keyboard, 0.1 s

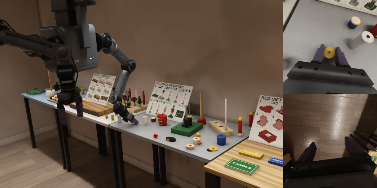R -334 372 1179, 0 100 0, 50 0 86, 94. L -104 733 2107, 52 71 48, 68 0 -74, 37. Base. Camera 1532, -2 23 97, 100 7 0

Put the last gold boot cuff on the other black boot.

L> r4 x10
